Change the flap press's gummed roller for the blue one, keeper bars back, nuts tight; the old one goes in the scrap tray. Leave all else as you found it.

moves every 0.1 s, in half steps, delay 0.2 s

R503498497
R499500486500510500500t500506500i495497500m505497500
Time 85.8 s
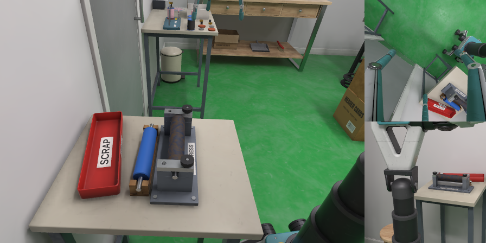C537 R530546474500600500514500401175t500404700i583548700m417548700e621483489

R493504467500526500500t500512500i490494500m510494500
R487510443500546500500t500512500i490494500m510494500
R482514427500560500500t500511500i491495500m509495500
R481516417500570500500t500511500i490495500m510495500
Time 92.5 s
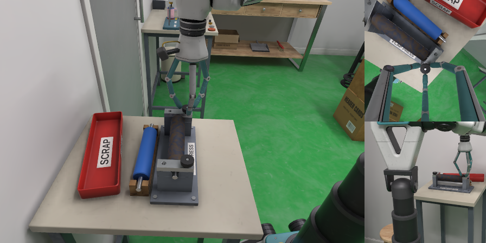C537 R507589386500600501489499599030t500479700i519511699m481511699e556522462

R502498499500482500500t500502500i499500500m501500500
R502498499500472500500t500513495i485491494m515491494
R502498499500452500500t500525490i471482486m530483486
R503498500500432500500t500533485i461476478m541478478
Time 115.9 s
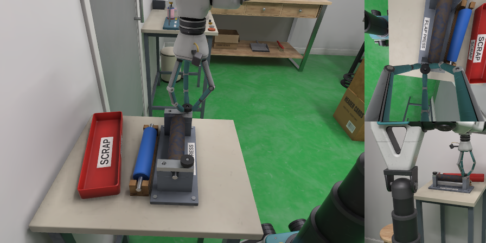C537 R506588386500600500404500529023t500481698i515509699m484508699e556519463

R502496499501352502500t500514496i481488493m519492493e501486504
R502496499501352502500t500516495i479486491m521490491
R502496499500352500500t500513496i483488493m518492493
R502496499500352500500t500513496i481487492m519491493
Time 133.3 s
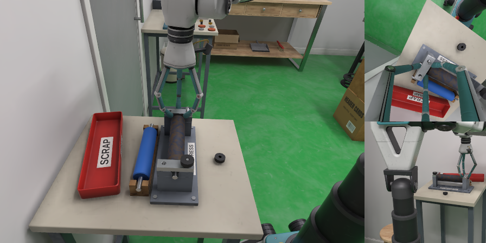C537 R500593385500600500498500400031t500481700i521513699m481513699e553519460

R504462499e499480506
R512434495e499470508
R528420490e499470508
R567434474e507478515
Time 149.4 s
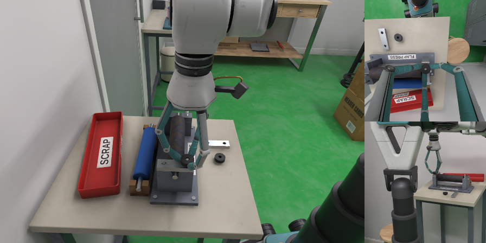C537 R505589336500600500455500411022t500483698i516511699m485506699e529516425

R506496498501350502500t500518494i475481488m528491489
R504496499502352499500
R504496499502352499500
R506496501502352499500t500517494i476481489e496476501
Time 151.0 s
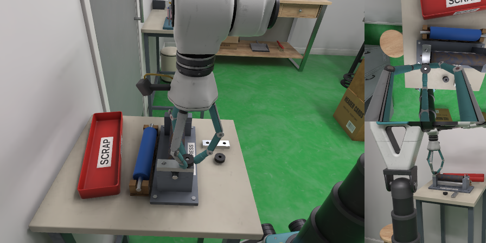C537 R506589336500600500545500589022t500482698i516509699m486507699e527504425

hold
Rt500514496i480487492m520494493
R500496503500504500500t500505499i493495498m507498498
R500496503500508500500t500499500i501500500m499500500
R500496500500512500500t500499500m499501500
R500496500500520500500t500499500i502501500m499502500
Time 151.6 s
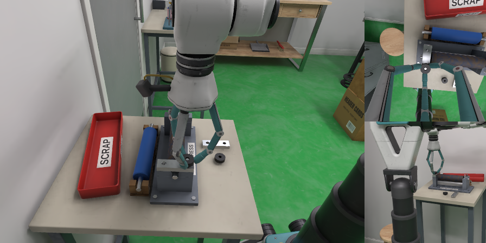C537 R506589336500600500542500591023t500482699i516509699m485507699e527504425

R500496500501556502500t500499500i502501500m499502500
R502498499500596500500t500497500i503502500m498502500e501506502
R502498499500628500500t500497499m498502499
R502498499500642500500i502501500m498501500
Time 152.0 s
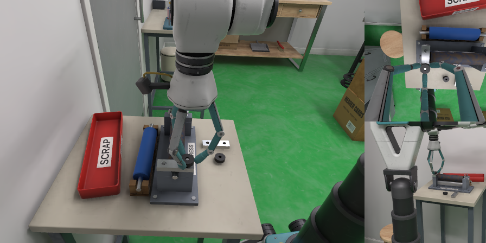C537 R506588336500600500552500585028t500479699i519510699m483509699e527504425

R502498499500648500500t500499500i501501500m497502500
R503498497500648500500
R503498497500648500500m498502500e502512499
R503498497500648500500t500499501
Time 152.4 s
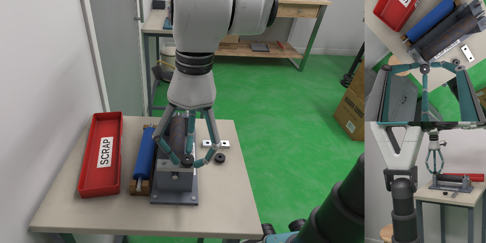C537 R505588336500600500596500527034t500476698i521512699m480510699e527506425

R503498497500648500500
R503498497500648500500
R503498497500648500500
R502498499500648500500
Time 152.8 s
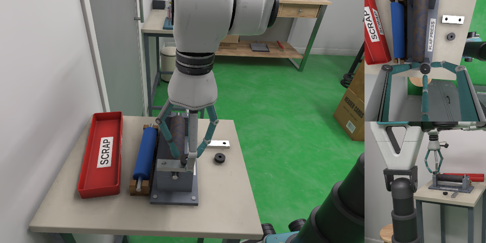C537 R505588336500600500584500446037t500475699i521512699m478512699e527509425

R502498499500648500500e504518502
R502498499500648500500
R503498497500648500500
R503498497500650500500
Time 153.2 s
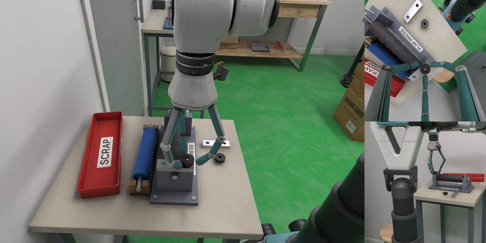C537 R505588336500600500517500401037t500475700i521512699m478512699e528513425

R503498497500650500500e505520503
R502498499500648500500
R502498499498648501500
R502498499498648501500
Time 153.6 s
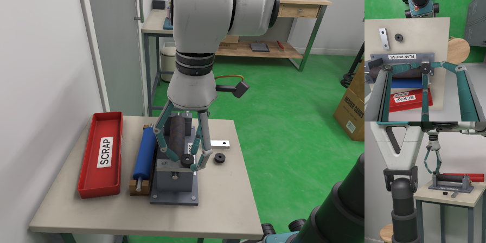C537 R506588336500600500438500422037t500475700i521512699m478512699e529516424

R503498500500648500500e508524504
R503498500500648500500
R503498497500648500500
R503498497500648500500
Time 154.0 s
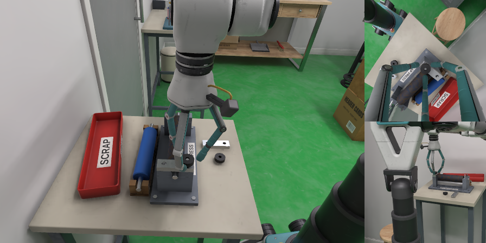C537 R505588336500600500400500494037t500475700i521512699m478512699e530520424

R503498497500648500500e507524496
R502498499500640500500
R502498499500602500500
R503498497
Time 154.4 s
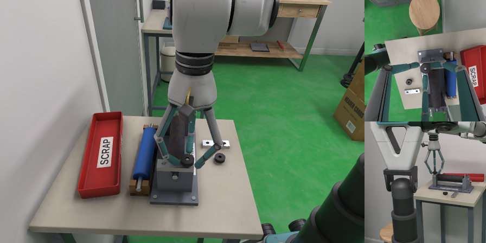C537 R506588336500600500428500570037t500475700i521512699m478512699e531524424

R503498497501522502500
hold
hold
hold
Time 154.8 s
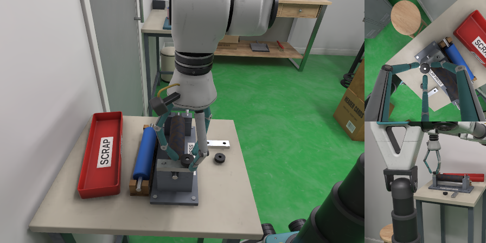C537 R505588336500600500465500594037t500475700i521512699m478512699e532527423

hold
R502498499500496500500t500505500i496498500m504498500
R502498499500492500500
R502498499500490500500t500505500i496498500
R502498499500490500500t500505500i496498500m503498500
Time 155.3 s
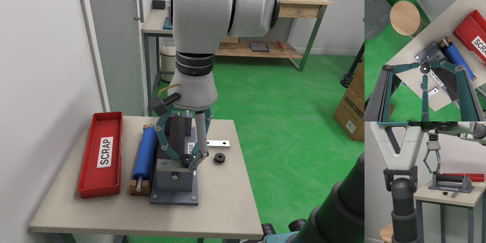C537 R505588336500600500465500594032t500477700i520511699m480511699e531527423

R502498499500490500500t500501500i496498500m503498500
R502498499500482500500i496497500m503498501
R503498500500446500500t500506498i495497498m504498499
R503498497500404500500t500515496i486492495m514493495
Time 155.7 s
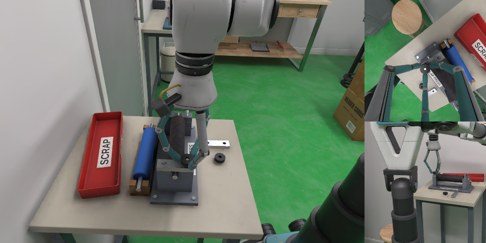C537 R505588336500600500460500592026t500480700i516510700m483510699e531526423

R503498497500372500500t500522493i478486490m524488490e493472511
R503496497500358500500t500516495i483488493m518491493
R503496500500354500500t500514495i484486493
R502496499500352500500t500514495i483486492m518491493
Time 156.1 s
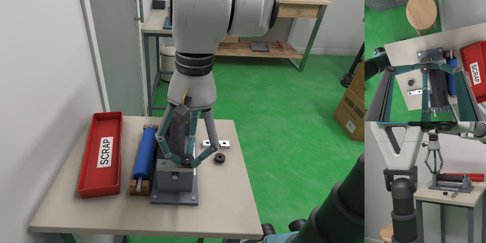C537 R505589336500600500420500560023t500483699i514511699m484509699e531524423

R502496499500352500500t500515495i483485492m519491492e495472507
R502496499500352500500
R503496500500352500500
R504496499500352500500
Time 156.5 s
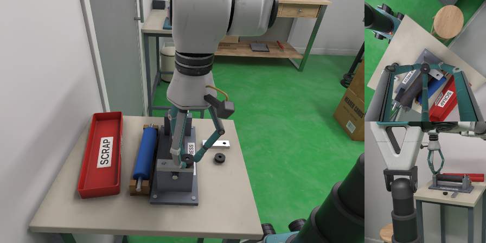C537 R505589336500600500402500481023t500482699i515510699m484509699e530520424

R504496499501350502500e495472507
R503496497501350502500
R503496497501352502500t500516494i479483490m521489491
R504496499500352500500t500518494i477482489m524487490
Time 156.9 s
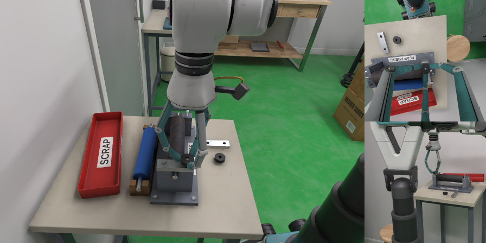C537 R505588336500600500448500415023t500483699i515510699m484509699e529516425

R504496499500352500500t500519493i475481488m525487489
R503496500500352500500i476481488
R503496500501352502500e497476503
R503496500501352502500
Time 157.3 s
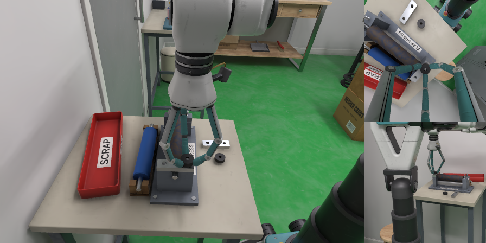C537 R505588336500600500529500404022t500483699i514510699m484509699e528512425

R503496500501352502500
R503496500501352502500
R503496500501352502500
R503496500501350502500i478480489m525485489
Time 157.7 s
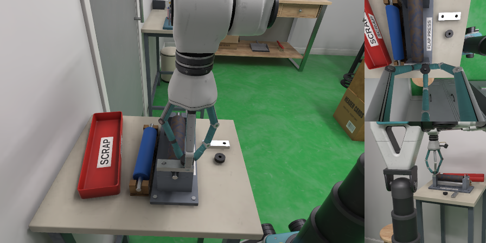C537 R505588336500600500590500457022t500483699i514510699m485510699e527509425

R503496500500350500500e497480500
R502496499500352500500
R502494499500352500500
R502496499501360502500
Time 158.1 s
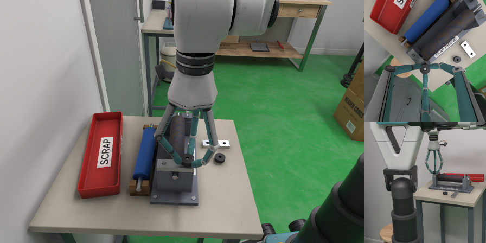C537 R506588336500600500592500538022t500482699i514509699m485509699e527507425

R502496499501398502500t500514496i486485493m517491493
hold
R502496499500478500500
hold
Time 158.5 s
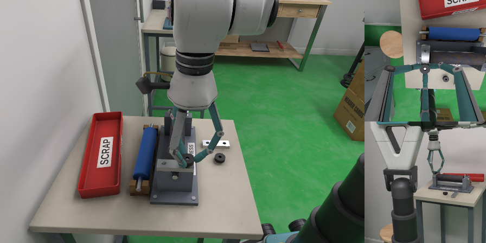C537 R506588336500600500545500589023t500481699i515509699m485509699e527504425

hold
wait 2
R502496499500504500500t500507498i492493497m508495497
R502496499500508500500t500499500i500500501m500500501
R502496499500510500500i501500500m499501500
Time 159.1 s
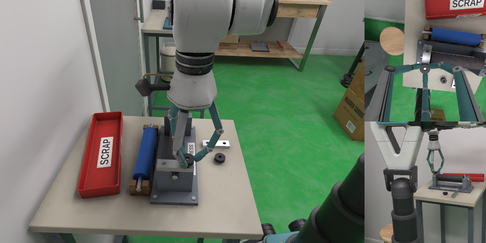C537 R506588336500600500540500592023t500481699i515509699m485509699e527504425

R502496499501518502500t500499500i501501500m499501500
R502498499500554500500t500498500i502501499m499501499e500500500
R503498497500596500500t500497500i502501500m499501500
R503498497500628500500t500496500i503502500m497502500
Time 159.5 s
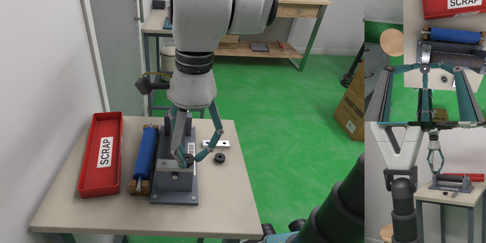C537 R505588336500600500545500589027t500479699i516510699m482510699e527504425

R503498497500642500500t500498500i504502500
R503498497500646500500t500499500
R503498497500648500500m499500500e504516505
R502498499500648500500m499500500
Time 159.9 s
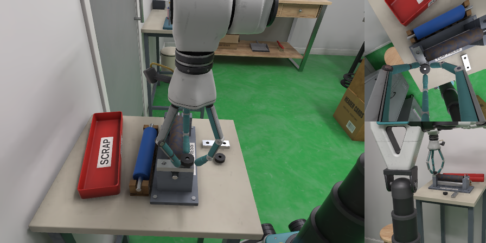C537 R505588336500600500588500548034t500475699i520512699m480512699e527505425

R502498499500648500500t500499500
R502498499500648500500
R503498497500648500500e503516500
R504498499500648500500
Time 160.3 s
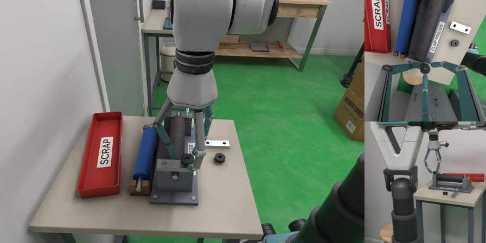C537 R505588336500600500594500467037t500475699i521512699m479512699e527508425

R503498497500648500500
R503498497500648500500
R502498499500648500500e504518502
R502498499500648500500
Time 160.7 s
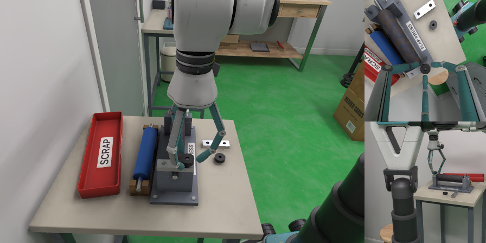C537 R505588336500600500539500408037t500474699i521512699m478512699e528511425

R502498499499648498500
R503498497499648498500
R502498499500648500500e507520505
R504500499500648500500
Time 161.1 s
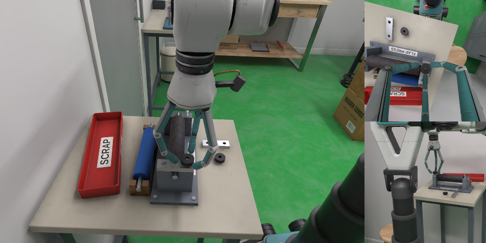C537 R505588336500600500458500409037t500474699i521512699m478512699e528515425

R502498499500648500500
R503498497500650500500
R502498499500650500500e506522498
R503498497500648500500
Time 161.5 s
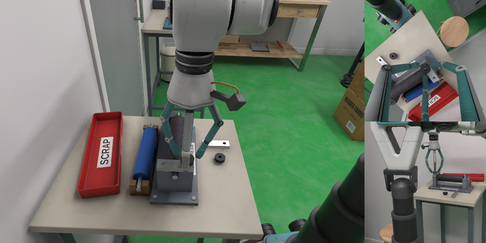C537 R505588336500600500405500470037t500474699i521512699m478512699e529518425

R502498499500648500500
R502498499500648500500
R502498499500640500500e507524499
R503498497500602500500
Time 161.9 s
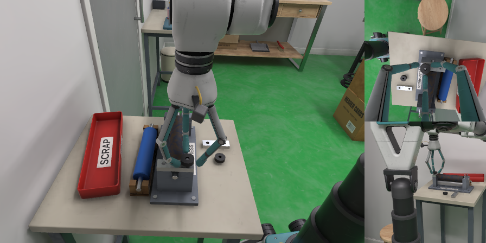C537 R505588336500600500414500551037t500474699i521512699m478512699e530522424

hold
hold
R502498499501506502500
hold
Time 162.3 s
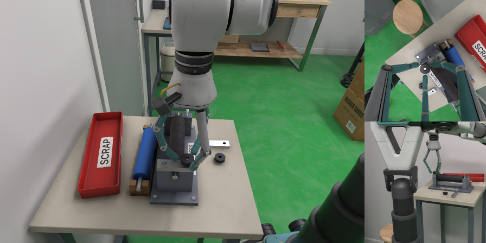C537 R505588336500600500461501592037t500474699i521512699m478512699e531526424

hold
hold
R504498499500496500500t500505500i496498500m504498500
R504498499500492500500
R504498499500490500500t500505500m504498500
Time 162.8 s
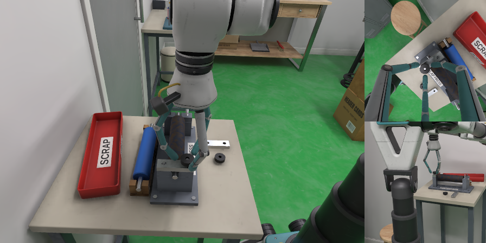C537 R505588336500600500464500593037t500474699i521512699m478512699e531526423

R503496497500490500500t500505500i497498500m504498500
R502496499500490500500t500505500i497498500m504498500
R502498499500482500500t500499500i496498500m504498500
R502498499500446500500t500505498i495497498m505497498
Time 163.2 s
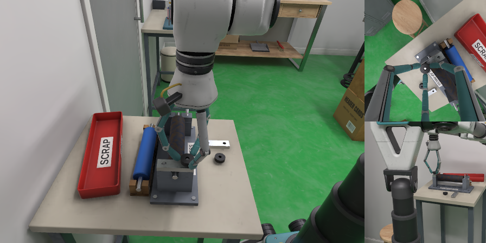C537 R506588336500600500460500591027t500480700i517510699m483510699e531525424

R502498499500404500500t500513495i486491494m515491494
R503498497500372500500t500521493i478485490m523487490
R503496497501358502500t500522492i477484489m524486489e494470508
R503496497501354502500t500521493i478483490
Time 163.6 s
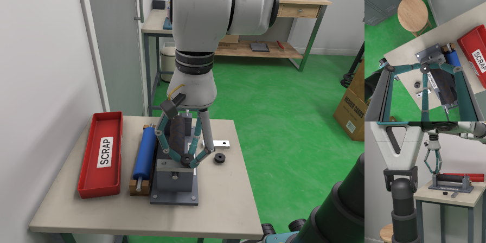C537 R505588336500600500438500579024t500481699i515510699m485509699e531524424

R503496497501352502500
R503496497500352500500t500520493i478482490
R504496499500352500500
R504496499500352500500e495472507
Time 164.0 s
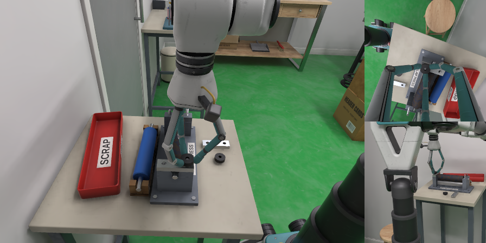C537 R505588336500600500401500510022t500482699i514511699m486509699e530520424

R504496499500350500500
R504496499502350499500
R504496499503352500500i479481490m523484490
R504496499501352502500
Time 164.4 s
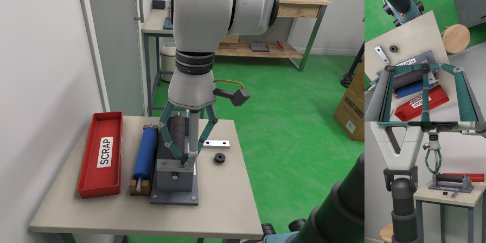C537 R505588336500600500426499433022t500483698i514511699m486509699e529516425

R504496499501352502500e496476501
R503496500500352500500
R503496500500352500500i480480489m524485489
R503496500500352500500
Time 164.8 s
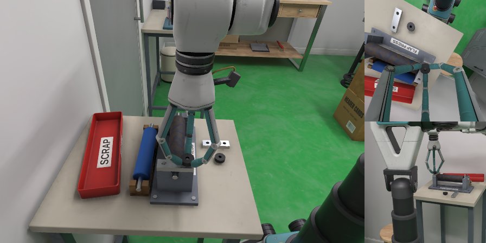C537 R505588336500600500500500400022t500482698i514511699m485509699e528513425

R503496500501352502500
R503496500501352502500e496478498
R503496500501352502500
R503496500501352502500
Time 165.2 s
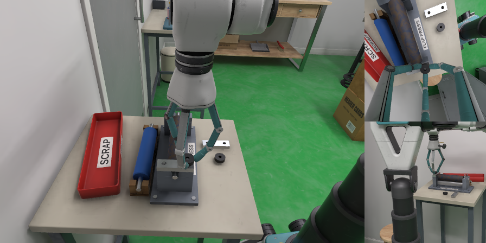C537 R505588336500600499574499433022t500482698i514510698m485509699e528510425

R503496500501352502500
R501496502501352502500i480480490
R501496502501350502500e497480500
R500496500501350502500
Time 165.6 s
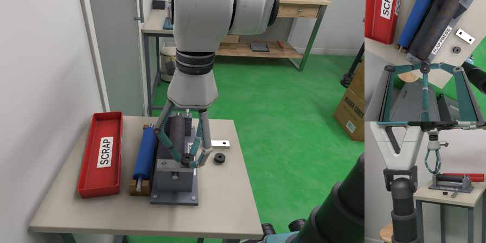C537 R506588336500600500600500510022t500482699i514510698m485509699e527507425

R502496499500358500500
R502496499500398500500
R502496499500444500500
hold
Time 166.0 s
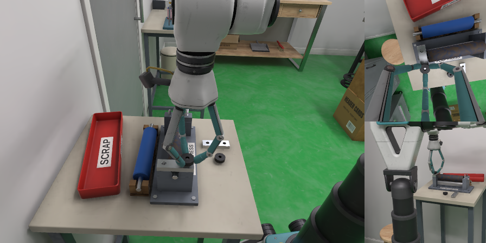C537 R506588336500600500559500580022t500482699i515509698m486509699e527504425

Rt500520494i480480490m523485490
hold
hold
R500496497500504500500t500511497i490490496m511492496
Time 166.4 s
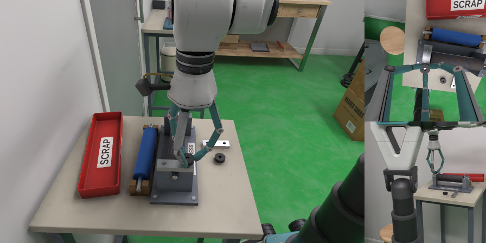C537 R506588336500600500538500592022t500482699i515509698m486509699e527503425

R500496497500506500500t500501500i500501500m500501500
R500496497500510500500t500499500m499501500
R500496497501518502500t500499500i501501500m499501500
R502498499501554502500t500498499i501500499m499500499
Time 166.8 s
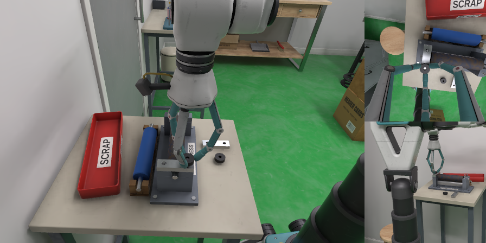C537 R506588336500600500539500592023t500481699i516509699m485509699e527503425

R502498499500594500500t500497500i502501500m498500500e501504502
R503498497500628500500t500497500i503502500m497500499
R502498499500642500500
R503498497500648500500i502501500m498501500
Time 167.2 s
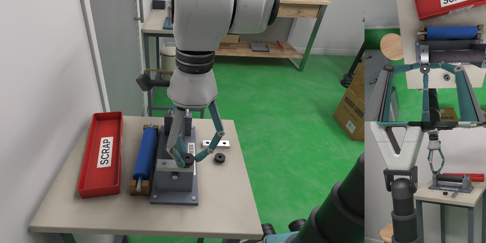C537 R505588336500600500561500580029t500478699i517510698m483511699e527504425

R503498497500648500500t500499500i502501500m498501500
R503498497500648500500m498501501
R503498500500648500500i502500501e504516505
R502498499500648500500
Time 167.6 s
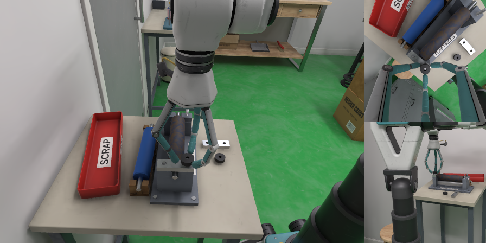C537 R505588336500600500599500511034t500476699i520512699m480512699e527506425

R502498499500648500500t500499500
R503500497500648500500
R503498497500648500500e505516506
R503498497500648500500
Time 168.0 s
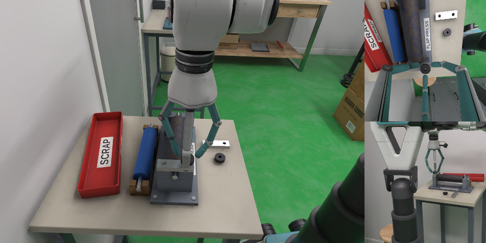C537 R505588336500600500575500434037t500475699i522512700m478513699e527509425

R502498499500648500500
R502498499500648500500
R502498499500648500500e505518503
R504498499500648500500
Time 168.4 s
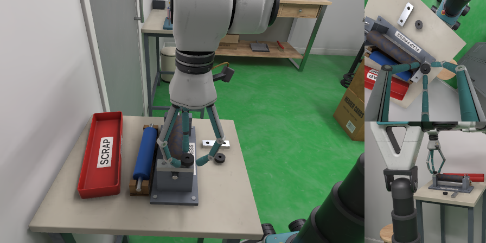C537 R505588336500600500501500400037t500475699i522512700m478513699e528512425

R503496497500648500500
R503498497500648500500
R502498499498650501500
R502498499500650500500e507522502
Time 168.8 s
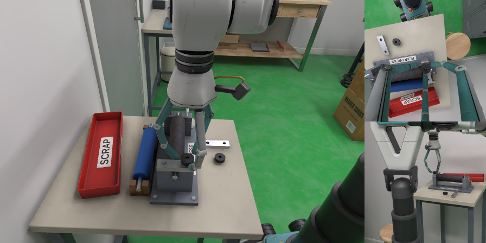C537 R505588336500600500427500432037t500475699i522512700m478513699e529516424

R503498500500648500500
R503498497500648500500
R503498497500648500500
R503498497500648500500e507524499
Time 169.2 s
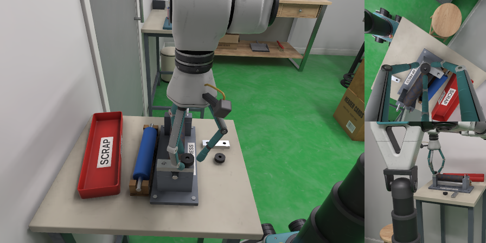C537 R505588336500600500400500510037t500475699i522512700m478513699e530520424

R502498499500640500500
R502498499500602500500
hold
R503498497501522502500
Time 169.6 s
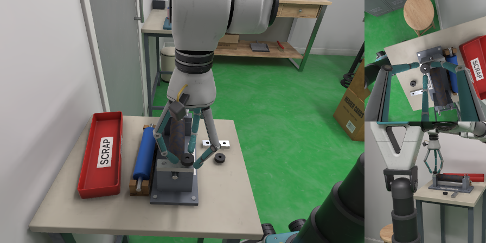C537 R505588336500600500440500580037t500475699i522512700m478513699e531524424

hold
hold
hold
hold
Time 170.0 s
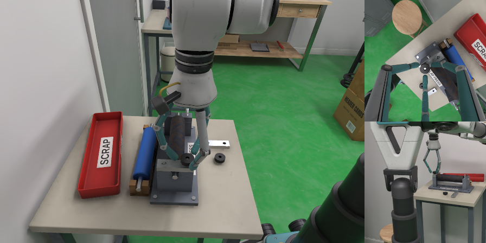C537 R505588336500600500462500592037t500475699i522512700m478513699e531525423

R502498499500496500500t500504500i495498500m504498500
R502498499500492500500
R502498499500490500500t500504500i495497500m504497500
R502498499500490500500t500504500i495497500m504497500
R503498497500490500500t500504500i495497500m504497500
